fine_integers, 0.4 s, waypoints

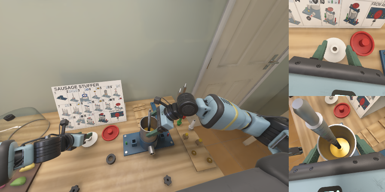R 438 -97 945, 17 65 -74, 97 -26 0, 91. L 524 259 838, 64 -17 -75, -25 -97 0, 54. Base. Head -12 40. Camera 177 -17 1362, 75 -16 -64, -21 -98 0
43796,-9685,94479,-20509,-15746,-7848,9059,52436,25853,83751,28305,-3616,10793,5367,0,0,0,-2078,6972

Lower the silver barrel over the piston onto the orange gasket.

43882,-9697,92806,-20577,-15775,-7805,8096,52526,25851,83797,28305,-3615,10795,5367,-10,21,1,-2096,6961
